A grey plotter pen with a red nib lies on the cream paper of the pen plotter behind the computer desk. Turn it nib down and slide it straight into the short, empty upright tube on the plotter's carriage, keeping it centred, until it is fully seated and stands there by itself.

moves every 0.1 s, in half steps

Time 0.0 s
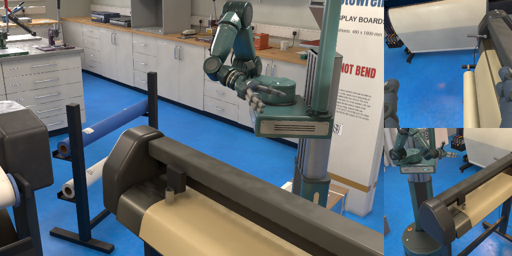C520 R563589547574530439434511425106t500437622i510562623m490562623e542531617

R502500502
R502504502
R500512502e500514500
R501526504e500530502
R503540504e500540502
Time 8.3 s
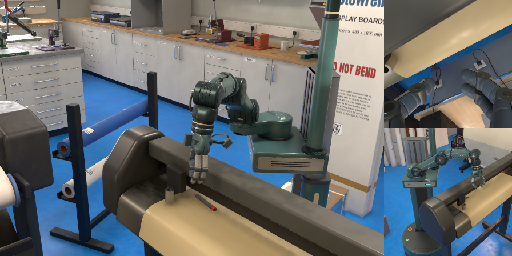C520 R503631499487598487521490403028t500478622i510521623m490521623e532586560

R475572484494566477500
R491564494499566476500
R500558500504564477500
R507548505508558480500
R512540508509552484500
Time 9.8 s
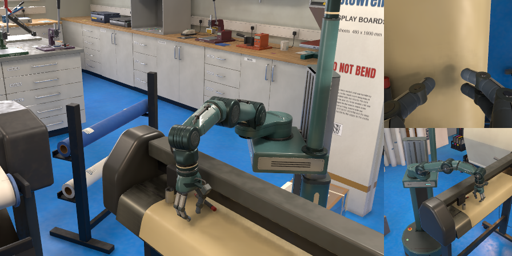C520 R503657498510599497423506436028t500478622i510521623m490521623e527598550

hold
hold
R505498505
hold
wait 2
Rt500489500i500493500m500493500
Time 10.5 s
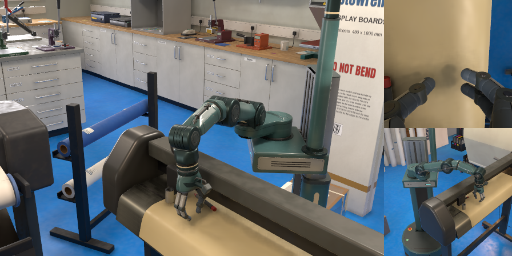C520 R503656499510599497423506436028t500478622i510521623m490521623e527598551

Rt500474500i500483495m500483495
Rt500486502i500482494m500482494
Rt500492502i500483494m500483494
Rt500496502i500489496m500489496
Rt500494501
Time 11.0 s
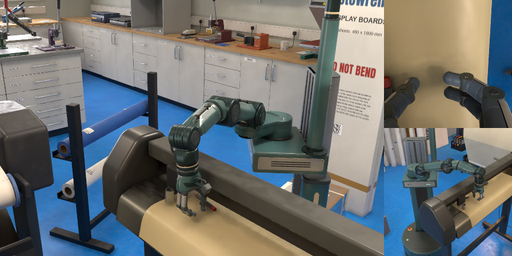C520 R503656499510599497423506436026t500459624i510500617m490500617e527598551

Rt500493501
Rt500493500
Rt500493500
Rt500493500
Rt500493500
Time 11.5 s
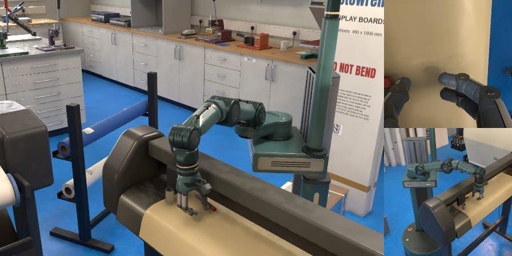C520 R503656499510599497423506436034t500448625i510497616m490497616e527598551

Rt500493499
Rt500491498
Rt500491497
Rt500494498
hold
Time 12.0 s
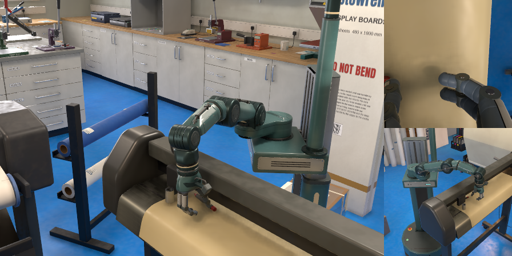C520 R503656499510599497423506436046t500436622i510497616m490497616e527598551

hold
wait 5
R509508504502500500500
R515518503506500499500
R519524504510502498500
R520526508512502498500
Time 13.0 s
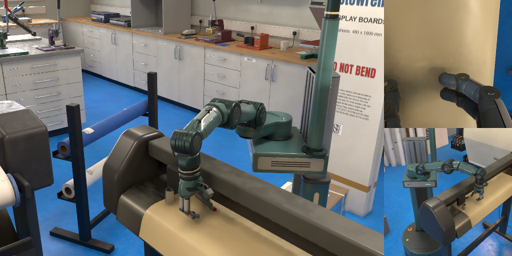C520 R505659499511599500423509437048t500435622i510497616m490497616e528600549

R523522514511500496500
R524516518509500496500
R520508521507500497500
R518502519507500497500
R515500515506500497500
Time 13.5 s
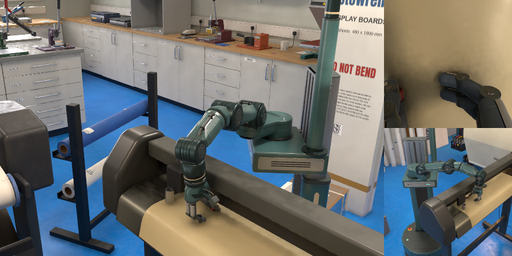C520 R510664502514599509423517438048t500435622i510497616m490497616e529600548

R514502512504500497500e500510500
R510500508
R503498507502500500500
hold
hold
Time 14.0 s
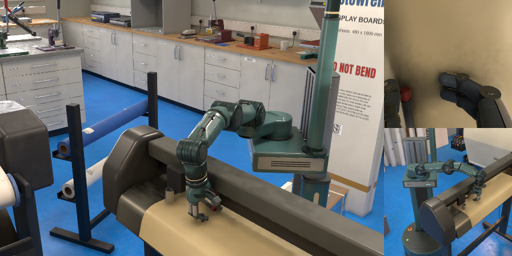C520 R512664504516598512424520439047t500435622i510497616m490497616e529601548

R499498506498502500500t500498499
R496498511498504502500
R492498510500506502500
R489498504500506500500t500498499
R486498501
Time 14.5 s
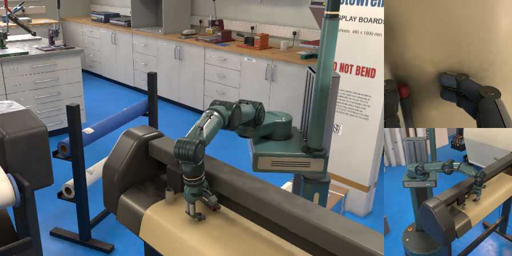C520 R509664505516598511421519442049t500433621i510497616m490497616e528601549

R485498499500504500500
R487500494500506500500t500501501
R493500493
R504498499500502500500
R512498508t500502501
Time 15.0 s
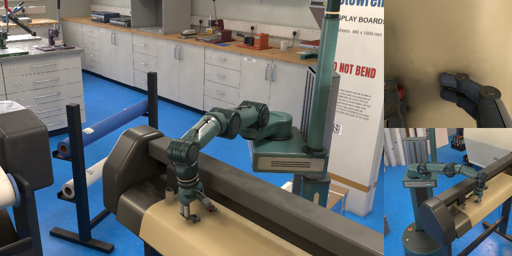C520 R506664502517598511419520444049t500434622i510497616m490497616e527606546

R516498517
R515498524500500500500t500501500
R507498527502500498500
R497498529t500499500
R493500526502500498500
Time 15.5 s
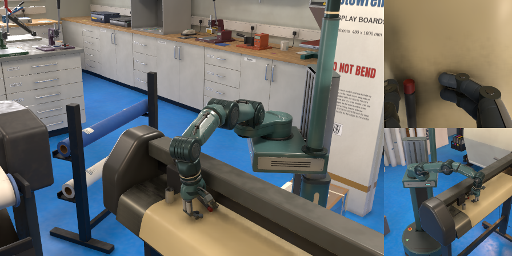C520 R508664508517598512419521445048t500435622i510497616m490497616e526600551

R490500522
R493498516t500498499
R496496511
Rt500497498
hold
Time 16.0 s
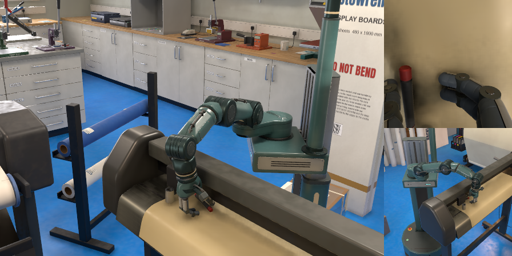C520 R505664511518598512419522445048t500435622i510497616m490497616e525599553

hold
R500498502500504500500t500496497
R498498498500508500500t500492496
R497498496500512500500t500491495
R497498494500516500500
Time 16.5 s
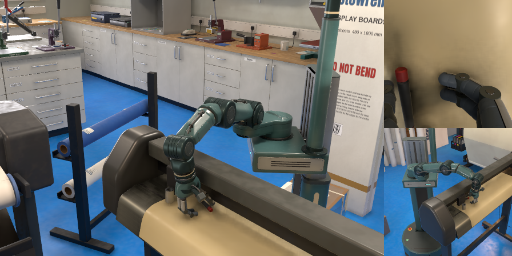C520 R504664510519598511417522449052t500430619i510497616m490497616e524600553

R497498494500518500500
R497498494500520500500t500499500
R495498495500522500500t500504503
R495498495500520500500t500507504
R498498498500516500500t500507504
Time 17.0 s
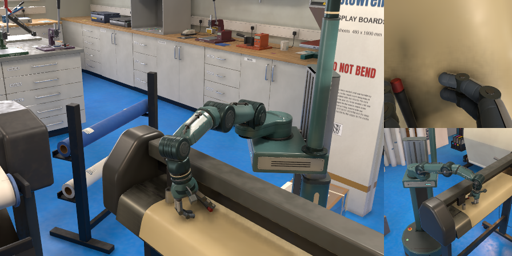C520 R502664508520598508409522464054t500429619i510497616m490497616e523603551

R500498500500512500500t500507503
Rt500507503
R502500502
Rt500503501
Rt500499500
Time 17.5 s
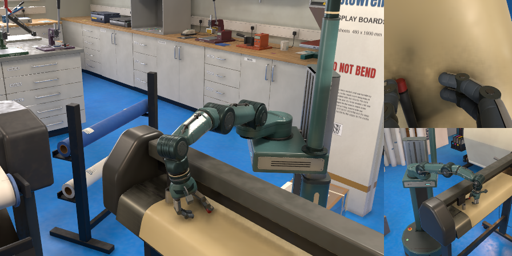C520 R502664507522597507407523471048t500434621i510497616m490497616e523604551

Rt500497499
Rt500497499
Rt500498499
R505496503t500500499
R509494502498500502500t500501500
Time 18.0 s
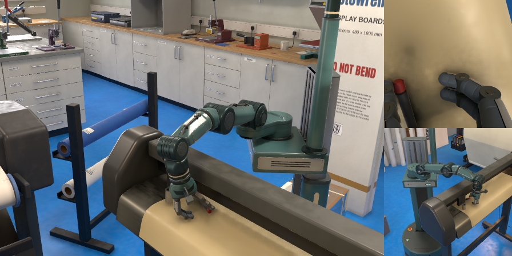C520 R502664507521597507407522470052t500430620i510497616m490497616e523604551

R512494498497500505500
R511496492495500507500
R508500490494500509500
R507504495492500510500
R503502504493502507500
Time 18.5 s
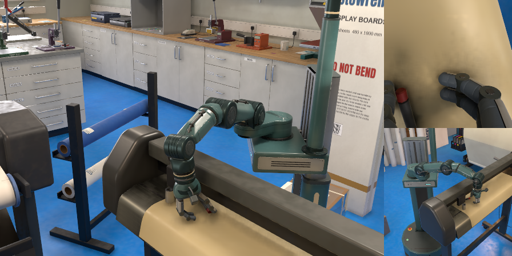C520 R503664504515599502406515469051t500431620i510497616m490497616e525599552

R498500511497504505500
R492498514498506502500
R490498510498508502500
R485498509498510502500
R485498507500510502500
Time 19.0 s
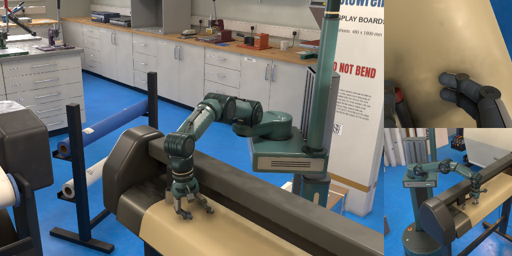C520 R500664506512599500404512475051t500431620i510497616m490497616e524597555

R485498507500508500500
R489498504500506500500
R490498502
R497498496
R505498495
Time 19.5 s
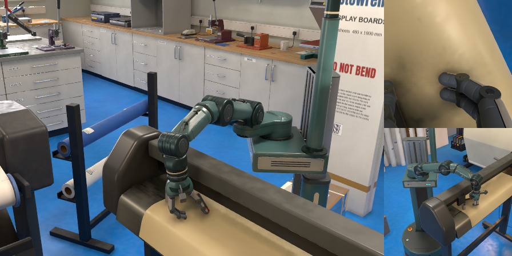C520 R497664506512599499403512480051t500431620i510497616m490497616e522599554

R514498497502500500500
R521498504506502501500
R527498513510506500500
R524498520514510497500
R519498523516512497500
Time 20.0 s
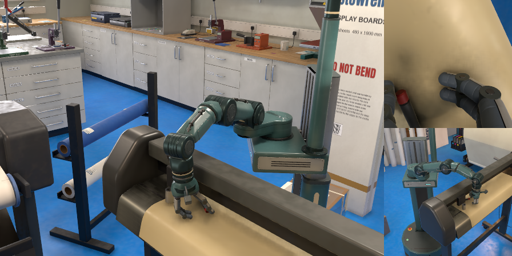C520 R501664507513599506402514485051t500431620i510497616m490497616e525598553

R515498524516514497500
R513498524516514497500
R513498524515514495500
R514498522515512495500
R512498520514512497500
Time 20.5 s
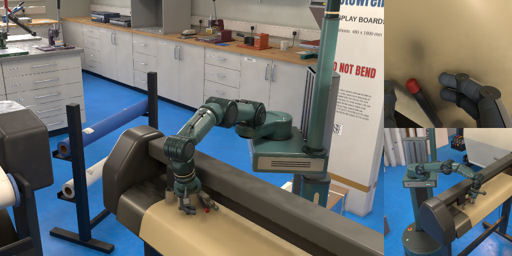C520 R504664512518597517402518498051t500431620i510497616m490497616e525599551

R512498518512510498500
R507498515508506499500i500499500
R503498507504502499500
hold
R505500503
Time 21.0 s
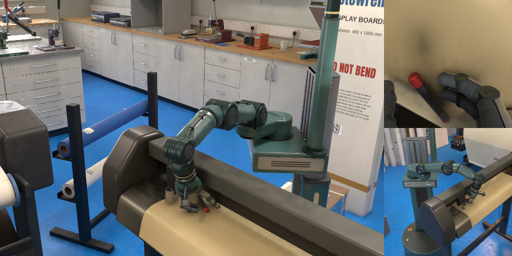C520 R505664515520595523402520505051t500431620i510496616m490497616e525600550

hold
Ri500501500m500502502
Rt500503500i500500498
Rt500504501m500502502
Rt500505501i500499499
Rt500508502
Rt500508501
Rt500506501
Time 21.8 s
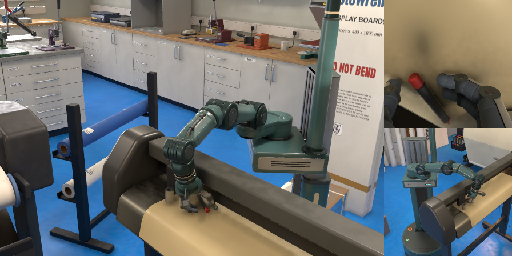C520 R505664515520595523402520505042t500441622i510495614m490499618e525600550

hold
hold
hold
R507498505501500496500
R513498506504500491500
R513500506504500491500
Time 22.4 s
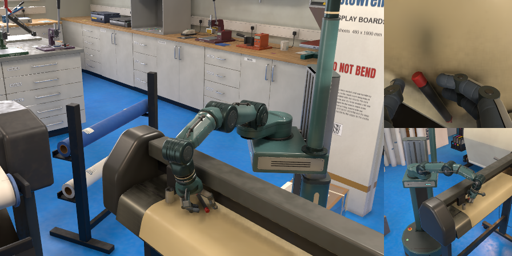C520 R507664515524594525403523506039t500443622i510495614m490499618e525602549

R513500506505500493500
R511500506503500495500
R507500505502500498500
hold
R505500503i500501501
